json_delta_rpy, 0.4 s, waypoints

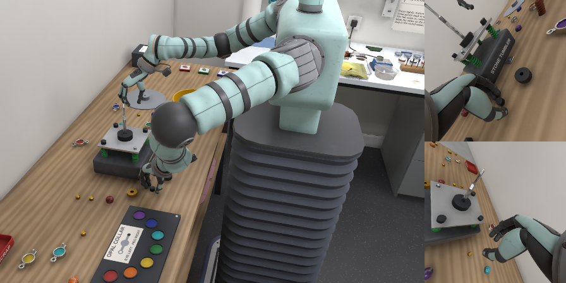R 514 -36 158, 0 0 -100, 82 57 0, 25, tips 13 21 104, 20 57 105, 5 58 105. L 376 204 13, 0 0 -100, -89 46 0, 27, tips 13 -20 104, 20 -59 105, 5 -59 105. Base. Camera 99 1081 822, 10 -82 -57, -98 -17 7

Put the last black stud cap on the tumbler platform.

{"right": {"position": {"x": 0.7, "y": -0.6, "z": -0.6}, "grip": 0.31, "thumb": {"thumb_x": -0.6, "thumb_y": -0.5, "thumb_z": -0.3}, "index": {"index_x": 0.0, "index_y": -0.2, "index_z": 0.0}, "middle": {"middle_x": 0.0, "middle_y": 0.0, "middle_z": -0.1}}, "left": {"position": {"x": 0.2, "y": 0.2, "z": 0.1}, "grip": 0.18, "thumb": {"thumb_x": 0.1, "thumb_y": -6.3, "thumb_z": 0.0}, "index": {"index_x": 0.0, "index_y": 5.8, "index_z": 0.0}, "middle": {"middle_x": 0.0, "middle_y": 7.5, "middle_z": 0.1}}, "base": {"forward": -0.2, "left": 0.0, "turn_left": 0.0}}
